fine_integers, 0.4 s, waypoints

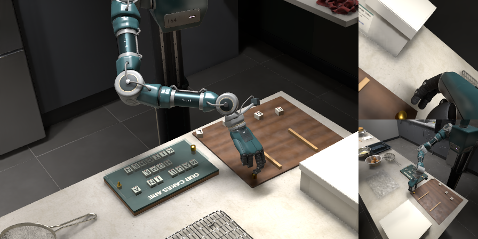R 592 84 62, 0 1 -100, 96 29 1, 29, tips 15 25 124, 24 69 125, 6 69 126, -10 40 66, -22 39 59. Base. Camera 1938 -491 1268, -80 20 -57, 29 95 -7
59215,8410,6206,-18730,-25195,-138,2873,1493,2516,12417,2395,6856,12529,637,6920,12559,-994,4011,6566,-2156,3931,5943,0,0,0

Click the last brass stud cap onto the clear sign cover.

59074,9009,4069,-18733,-25196,-135,2877,1509,2510,12420,2390,6829,12526,640,6913,12562,-996,4015,6582,-2127,3951,5954,2,-2,1
